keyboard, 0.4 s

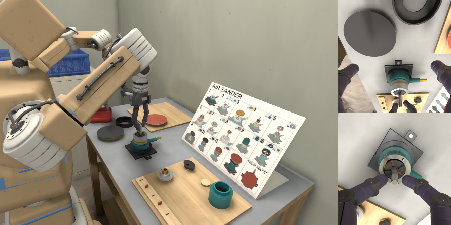R -94 404 764, 0 100 0, 42 0 91, 20, tips 0 -18 146, 0 18 147. L -210 388 917, 19 94 -28, 83 0 56, 106, tips 0 61 146, 0 -61 147. Base. Camera 524, 2 41 91, 100 -5 0

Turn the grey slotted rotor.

R> x20 thumb 0 5 0 index 0 -4 0
